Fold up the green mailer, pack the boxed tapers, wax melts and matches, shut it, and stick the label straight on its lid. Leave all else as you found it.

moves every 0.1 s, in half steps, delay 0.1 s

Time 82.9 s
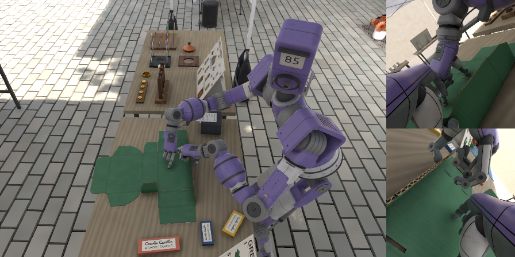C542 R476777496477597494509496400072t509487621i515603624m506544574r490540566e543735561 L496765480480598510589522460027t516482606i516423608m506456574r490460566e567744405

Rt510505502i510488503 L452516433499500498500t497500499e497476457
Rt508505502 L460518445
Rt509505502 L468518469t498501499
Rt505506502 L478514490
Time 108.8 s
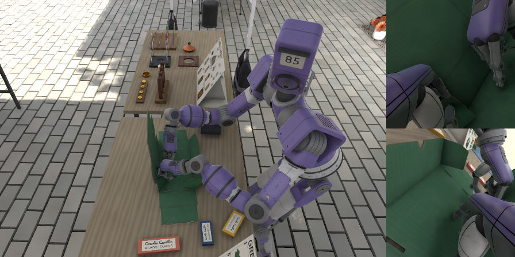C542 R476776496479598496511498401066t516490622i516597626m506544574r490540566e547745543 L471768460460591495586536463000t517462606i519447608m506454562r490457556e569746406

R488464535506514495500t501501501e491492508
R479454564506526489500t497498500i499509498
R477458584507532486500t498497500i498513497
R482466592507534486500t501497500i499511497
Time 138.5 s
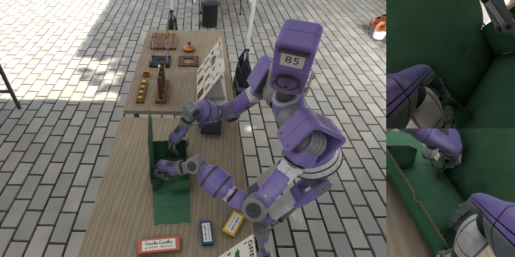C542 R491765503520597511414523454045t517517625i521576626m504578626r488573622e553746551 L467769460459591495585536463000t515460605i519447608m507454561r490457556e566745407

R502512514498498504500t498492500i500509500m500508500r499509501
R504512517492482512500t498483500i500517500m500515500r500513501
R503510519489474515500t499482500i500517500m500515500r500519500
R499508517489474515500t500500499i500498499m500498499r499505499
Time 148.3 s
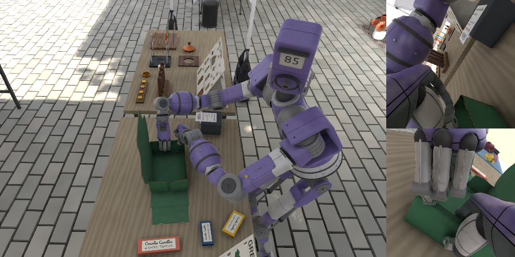C542 R473770511500600500511500401004t516541621i520560624m504559624r488561622e535730556 L487759511453586521498523403000t517460606i519449607m506456568r490459560e543725413

R501514502i500497500 L502534496
R501516502i500497499 L502534496
R501518502
Rt500511496 Li500502502
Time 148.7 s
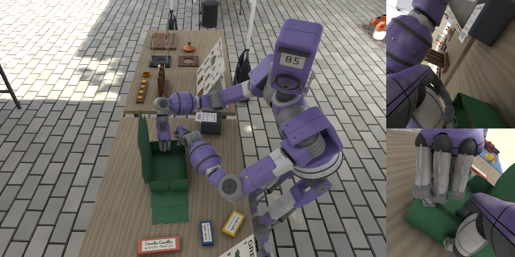C542 R473771511499600500512500401005t515540621i520560625m504559624r487560621e535730555 L486760511453586522498524403000t517460605i520448605m506456568r490459560e543725413

Rm501493497r500499500
Rt500511496
hold
hold
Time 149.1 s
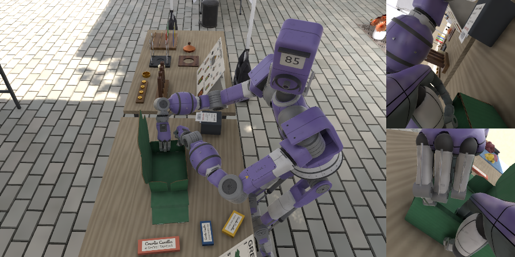C542 R473771511499600500512500401005t515540621i520560625m505559624r487560622e536730555 L486760511453586522498524403000t517460605i520448605m506456568r490459560e543725413

hold
hold
hold
hold
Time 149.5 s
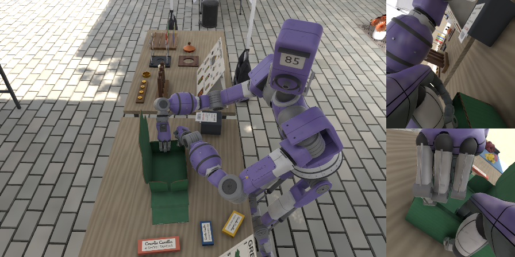C542 R473772511499600500512500401005t515540621i520560625m505559624r487560622e536730555 L486760511453586522498524403000t517460605i520448605m506456568r490459560e543726413

R501510502t501506498i500499500m500496499r500499500
R501508502t500501500i500499500m500499500r500499500
R501506502t500499500i500501500m500501500r500501500
R501504502t500499500i500502500m500502500r500502500
Rt500498500i500503500m500502500r500503500
R498492501t500498500i500503500m500503500r500503500
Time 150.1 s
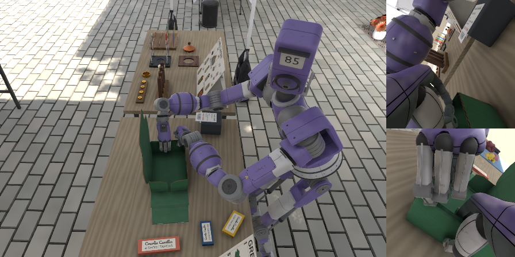C542 R473772511500600500511500401009t515538622i521563625m505562624r487562622e536730556 L487760511453586522498524403000t517460605i520448605m506456568r490459560e543726413

R498460501t500489501i500508500m500508500r500509500
R498426501499502498500t500483502i500512500m500512501r500510500
R505418509493512492500t500485502m500511501r500510500
R510426515490522485500t500490501r500507500
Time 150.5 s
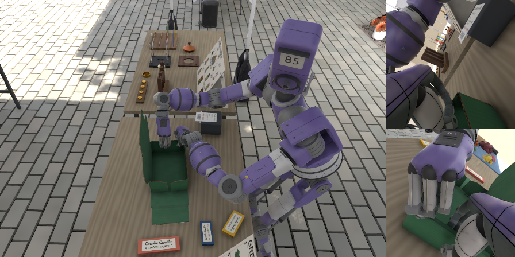C542 R474759511502600498508498400036t515523624i521574625m505573625r487573622e535727558 L487760511453586522498524403000t517460605i520448605m506456568r490459560e543726413

R507438523489528481500
R502444527486530481500 L502524499
R495454531486530481500 L502512499
R491460535486530481500t500499500 L501498502
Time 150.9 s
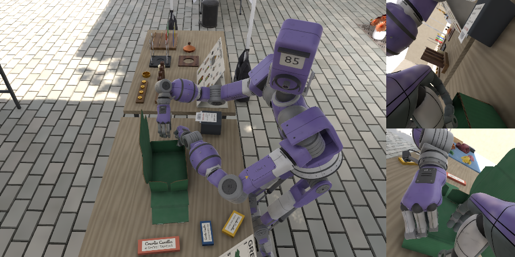C542 R476746516514598487485489402042t515519624i521576625m505576625r487577622e536726563 L487760511454586521498523403000t517460605i519448605m506456568r490459560e543725413

R485466537486530481500 L501484502
R480474538487530479500 L494474502
R476480539487530479500 L467480499
R473486539487530482500 L445496498t500497499i500503499
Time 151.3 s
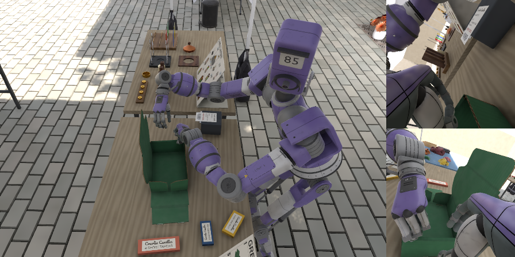C542 R472740524524593473461483409043t515518624i521576625m505576625r487577622e536723565 L484756511454586520498522403000t517461606i519449607m506456568r490459560e541723414

R468490539487530482500 L456506498
R463494537487532482500 L484512500
R462500533487530482500 L499518498t501498499
R460504530487530482500 L502526499i501502499
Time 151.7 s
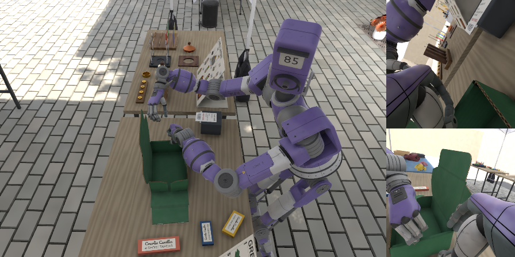C542 R464738532528585455437481425043t515518624i521576625m505576625r487577622e534720566 L478759511454586520498522403000t517460606i519449607m506456568r490459560e540722416

R457508527487530482500 L500530500
R457512521489530481500 L500530500i500501500
R452514515487532479500 L503532497e501504502
R450516509487530482500 L504530499t500497499i500503500m500501501r500500501
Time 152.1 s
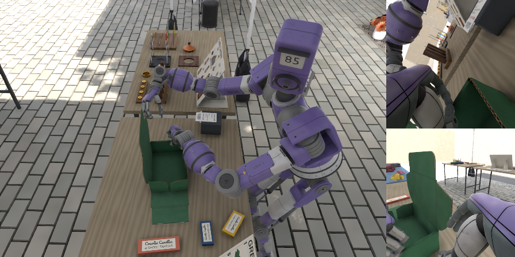C542 R454739536528575440419485443043t515518624i521576625m505576625r487577622e530715564 L478760511453586521498523403000t518460605i520449605m506456568r490459560e540722417

R450518504487530482500 Lt500496499r500500502
R451520495487530482500 Lt501495499i501505500
R450520485487530482500 Lt501494499
R449520478489530481500 Lt500496500i500504501
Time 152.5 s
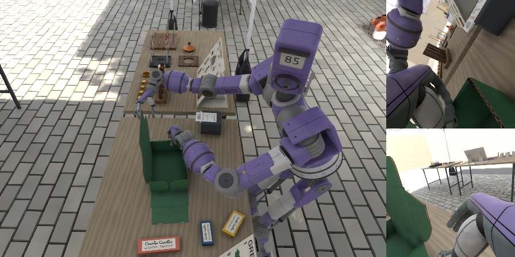C542 R444743534523564427407493464043t515518624i521576625m505576625r487577622e524710559 L478760511453586521498523403000t518460605i520449605m506457569r490459562e540722417

R451520465489530481500 Lm500500501
R456520459490528485500
R474514459494518490500
R498508462
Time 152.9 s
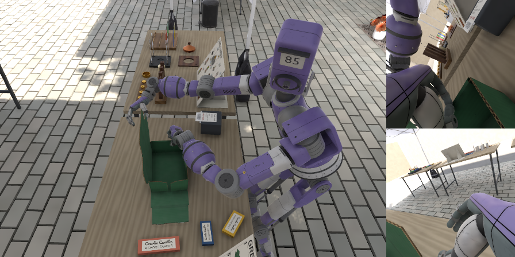C542 R437746526517558420402500479043t515518624i521576625m505576625r487577622e522711553 L478760511453586521498523403000t517460605i520449605m507457570r490459562e540722417

R511506464500502500500 Lt501495499i501505500
R516506467 Lt501494499
R531502481 Lt501495499m500500499r500500499
R547498493 Lt500496500i499504501
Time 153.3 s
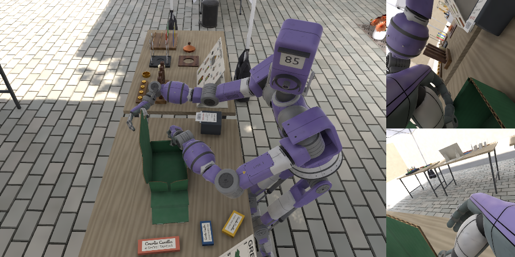C542 R442746519516558420402500480043t514518624i521576625m505576625r487577622e529723555 L478760511453586521498523403000t518460605i520449605m507457569r490459561e540722417

R556496497 Lm500499500r500501500
R550496491t502499501 Li500504501m500500501
R544496480t503498501 Lt501496499r500500501
R536494471t504496501 Lt501495498i501505500
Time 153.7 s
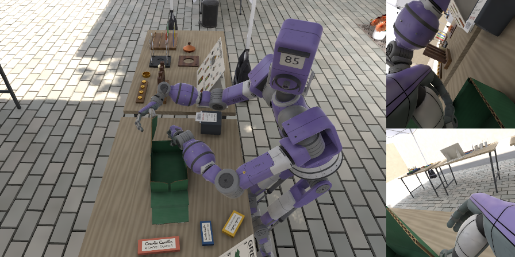C542 R452745517516558420402500480040t513521624i521576625m505576625r487577622e540733560 L478760511453586521498523403000t517460605i520449605m507457570r490459562e540722416

R520494462t504495501 Lt501494498
R506492452t503498501i500498501m499498501r500497500 Lt500496499i500504501r500500499
R498492449t503503500i500499500m499500500
R492492448t503510499i500496500m500498500r500495500 Lr500501500
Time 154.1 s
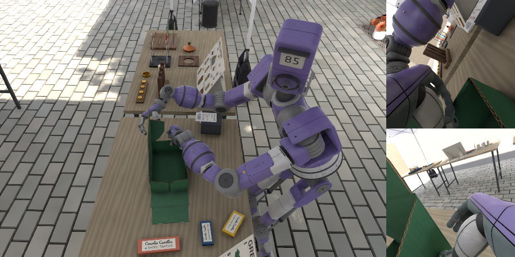C542 R455744506517558420402500480040t512520624i521574625m504575625r487574622e542735558 L478760511453586521498523403000t517460605i520449605m507457570r490459561e540722417

R490494453t504521495i500491498m500495498 Lr500500501
R489494460t504520495i500490498m500494498r500496500 Lt501495499
R490496464t504508498i500496499m500497499 Li501505500r500499500
R489498470t503501501m500499501r500496500 Lt501494498m500500499
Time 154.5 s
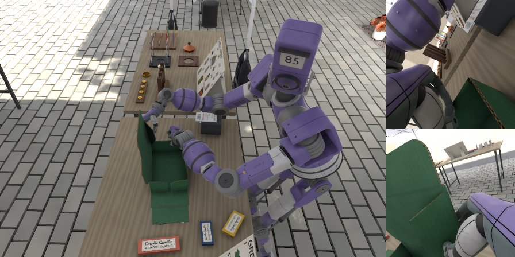C542 R454743499517558420402500480018t514535621i520566624m504570624r487570622e540736553 L478760511453586521498523403000t518460605i520449605m507457570r490459562e540722417

R492500478t502500501i500499500m500499501 Lr500500499
R493502482t502504500i500498500m500497500r500497500 L504530499t500496499i499504501
Rt502507499i500496500m500497500r500498500 Lm500500501
Rm500497500r500498500 Lr500500501
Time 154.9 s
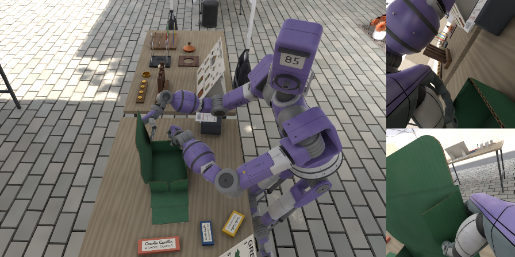C542 R453742495517558420402500480016t515535622i520565624m504568624r487566622e539736551 L478760511453586521498523403000t518461605i520449605m507457569r490459561e540722417

R498500510t501500500i500501500m500501500r500501500
R500498521t500489502i500508501m500506501r500507500 Lt501495498i501504500
R500498543t500482502i500511501m500509501r500510500 Lt501494498i501505500m500499500r500500499
R497498561t499484501r500509500 Lm500499499
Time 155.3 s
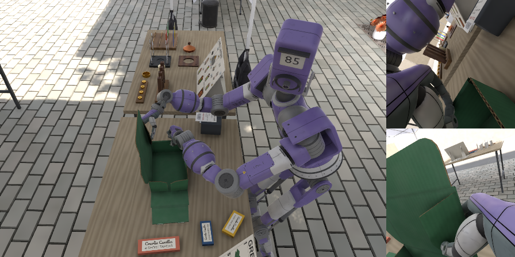C542 R453742500516558420402500480031t516525624i521571625m504572625r487572622e540735554 L478760511453586521498523403000t518460605i520449605m507457570r490459562e540722417

R495496579t499489500m500504500 Lt500496499i500504500
R491494584t500495500 Li499504501
R493496559t500499500 Lm500501501r500500501
R497500521t500502500
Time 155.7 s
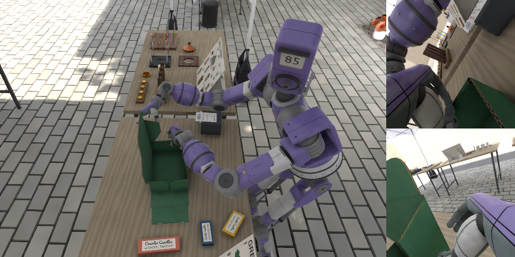C542 R452741515516558420402500480046t515515624i521575625m504576625r487577622e540732560 L478760511453586521498523403000t518461605i520449605m507456569r490459561e540722417

Lt501495499
Li501505500
R497502500 Lt501494498m500499499r500500499
Lt501493498i501506500
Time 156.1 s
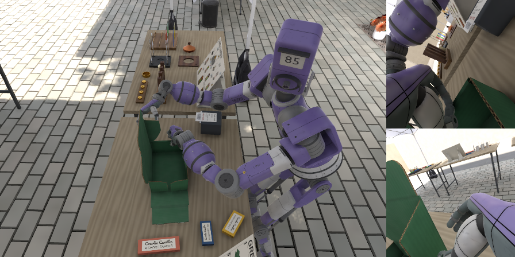C542 R452740515516558420402500480044t515517624i521575625m504576625r487577622e540732560 L478760511453586521498523403000t518460605i520449605m507457570r490459562e540722417

Lt500496499i500504501
Le516530512
Lm500500501r500500501e530552525
Le536560532
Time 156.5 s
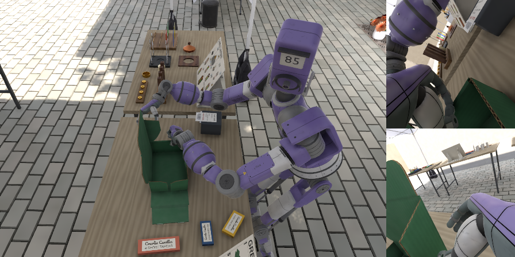C542 R452740515516558420402500480044t515517624i521575625m504576625r487577622e540732560 L478760511453586521498523403000t518461605i520449605m507456569r490459562e542726419

Le539558538
Le540554542
Le541552547
Le539546551
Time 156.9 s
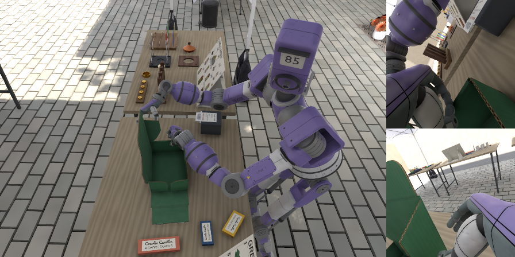C542 R452741515517558420402500480044t515517624i521575625m504576625r487577622e540732560 L478760511453586522498524403000t518461605i520449605m507456570r490459562e549736427

Le540540555
Le535532549
hold
hold
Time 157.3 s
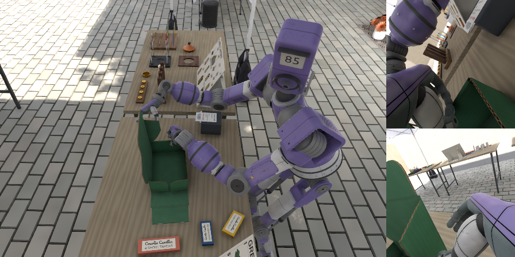C542 R452741515517558420402500480044t515517624i521575625m504576625r487577622e540732560 L478760511453586521498523403000t518461605i520449605m507456570r490459562e555741435

R503500503501500502500 L504526499
R535492512510494505500 L504504499t500497499i500502501m500501501r500500501e492496485
R568484523519488510500 L503480500t500501500i499497502m500501502r500501502e478482472
R582482518525484513500 L502472499t500505501i499491502m499500504r500501503e478480474
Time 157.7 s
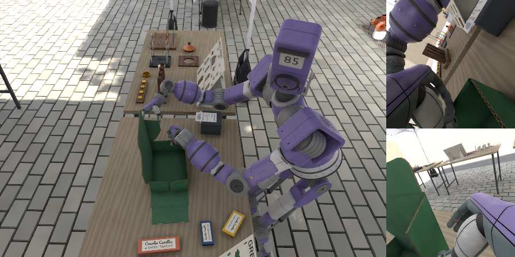C542 R462739519517566427403497475044t515517624i521575625m504576625r487577622e545734565 L478758511454586520499522402000t517461606i519447607m507457571r490460564e552740433

R582486508525482513500 L501472492500498500500t500502501i499495501r500501503e486484478
R574494497523482512500 L507474459502490493500t500507501i498492500r500500502e498496462
R566502487523484512500 L509468426502480487500t500510501i498489500m500500501e503494431
R558508478525484513500 L509468410502476485500t499514500i498485500e503486418
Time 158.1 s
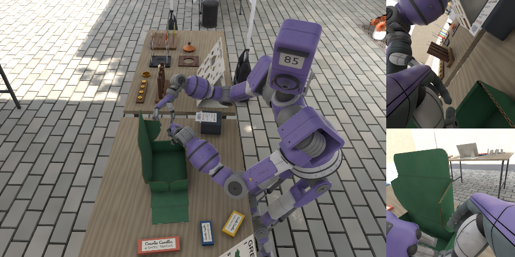C542 R475738518518578440407494464044t515517624i521575625m504576625r487577622e554734573 L480752502456588517507523403006t517468607i518438608m506456574r490460566e551738423

R552512471525482513500 L507470411504476483500t498514500i498486500e508486427
R544520465525484513500 L507478417502476485500t498510500
R535526458522484513500 L505482424502476485500
R526530454523484512500 L502488429502478485500t501502500
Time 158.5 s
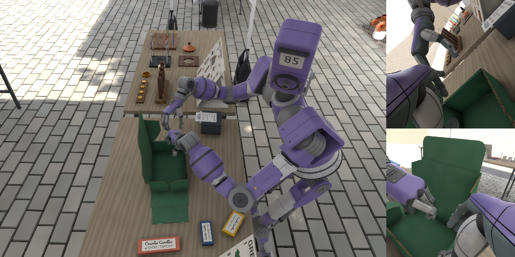C542 R485742511516589458413493452044t515517624i521575625m504576625r487577622e557735575 L481747484464593512527523407027t515482607i516424608m506456574r490460566e553736410

R516536449525484513500 L498492430502478485500t501501500
R505542442526484515500 L496496432501478486500
R496546440525484513500 L496498437502480487500
R484552439525482513500 L496502440502482487500
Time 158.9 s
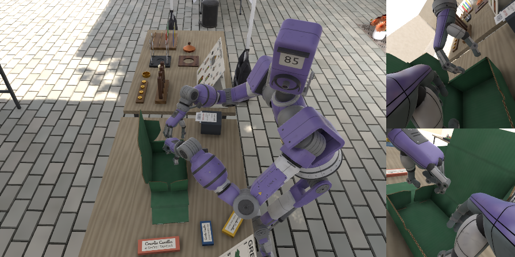C542 R487751500510597478420495440044t515517624i521575625m504576625r487577622e553737569 L481745469472596509544521413028t516483607i516424608m506456574r490460566e556735403

R474556440526482515500 L494506444501482489500
R463560439527484516500 L492510446501482489500
R456564443524484516500 L492512448502482490500
R470566463516490510500 L492516448502484490500
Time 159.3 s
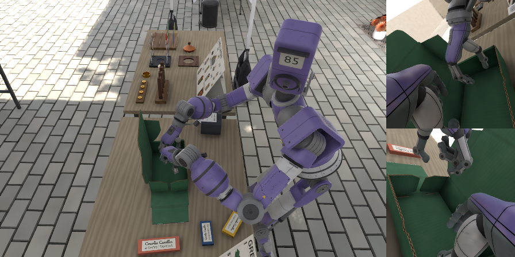C542 R478766487501600500430500429044t515517624i521575625m504576625r487577622e544738556 L479748456480598507559517421028t516483607i516424608m506456574r490460566e559734398

R489562488 L492518451502486490500
R500552500 L493518456502486490500
R501540502 L493520456501486492500
R501532502 L493522456501488492500
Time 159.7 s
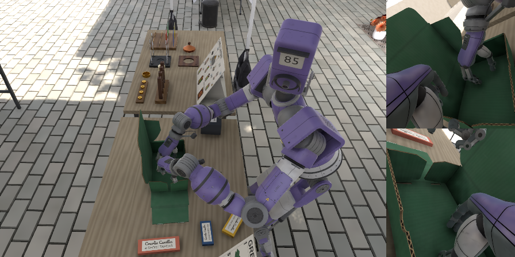C542 R477775486500600501430500429043t515517624i521575625m504576625r487577622e546741554 L478751447486599506567514427028t516483607i516424608m506456574r490460566e561734395

R501530502 L493524456501488492500
R503532503i501502500 L492528457500488494500
Ri501503501 L492530457500490494500
L494530457500492494500
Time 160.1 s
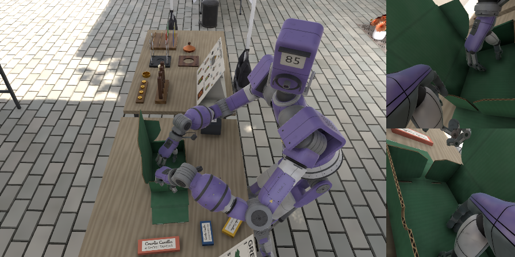C542 R477775486499600500430500429044t515516624i521574625m504575625r487577622e546741553 L477758436491599506574511433028t516483607i516424608m506456574r490460566e563734392

Rt500502501i501504501m500502501 L496530456500492494500
L497528457500494497500
Rt500503501i500505501 L499530456500496497500
L500530455
